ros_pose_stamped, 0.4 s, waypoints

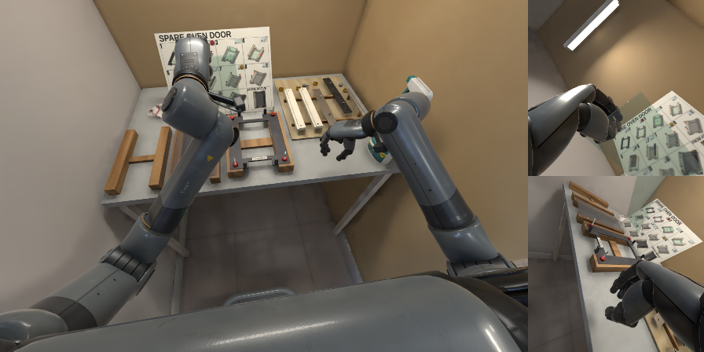R 499 -280 65, 0 0 -100, 71 70 -1, 26, tips 17 26 123, 25 68 125, 6 68 125, -13 40 66. L 642 60 286, 81 0 -59, -59 0 -81, 0, tips 17 -45 120, 25 -59 124, 6 -60 124, -14 -43 56. Base. Camera 122 -10 534, 57 -8 -82, -14 -99 0
right_pose: {position: {x: 0.4991, y: -0.2804, z: 0.0648}, orientation: {x: -0.384, y: -0.923, z: 0.003, w: 0.000}}
right_gripper: {position: 0.0258}
right_thumb: {thumb_x: 0.0171, thumb_y: 0.0257, thumb_z: 0.1235}
right_index: {index_x: 0.0254, index_y: 0.0680, index_z: 0.1251}
right_middle: {middle_x: 0.0056, middle_y: 0.0679, middle_z: 0.1251}
right_ring: {ring_x: -0.0131, ring_y: 0.0404, ring_z: 0.0665}
left_pose: {position: {x: 0.6416, y: 0.0602, z: 0.2860}, orientation: {x: -0.632, y: 0.630, z: -0.318, w: 0.320}}
left_gripper: {position: 0.0000}
left_thumb: {thumb_x: 0.0168, thumb_y: -0.0454, thumb_z: 0.1204}
left_index: {index_x: 0.0246, index_y: -0.0592, index_z: 0.1242}
left_middle: {middle_x: 0.0056, middle_y: -0.0596, middle_z: 0.1239}
left_ring: {ring_x: -0.0136, ring_y: -0.0433, ring_z: 0.0559}
base: {forward: 0.0000, left: 0.0000, turn_left: 0.000}

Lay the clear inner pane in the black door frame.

right_pose: {position: {x: 0.4988, y: -0.2808, z: 0.0652}, orientation: {x: -0.389, y: -0.921, z: 0.000, w: -0.003}}
right_gripper: {position: 0.0263}
right_thumb: {thumb_x: 0.0171, thumb_y: 0.0248, thumb_z: 0.1235}
right_index: {index_x: 0.0253, index_y: 0.0680, index_z: 0.1251}
right_middle: {middle_x: 0.0056, middle_y: 0.0678, middle_z: 0.1251}
right_ring: {ring_x: -0.0133, ring_y: 0.0399, ring_z: 0.0658}
left_pose: {position: {x: 0.6414, y: -0.0282, z: 0.2833}, orientation: {x: -0.630, y: 0.631, z: -0.321, w: 0.320}}
left_thumb: {thumb_x: 0.0218, thumb_y: -0.0665, thumb_z: 0.1103}
left_index: {index_x: 0.0236, index_y: -0.0407, index_z: 0.1159}
left_middle: {middle_x: 0.0056, middle_y: -0.0426, middle_z: 0.1139}
left_ring: {ring_x: -0.0134, ring_y: -0.0434, ring_z: 0.0560}
base: {forward: -0.0008, left: 0.0000, turn_left: -0.001}
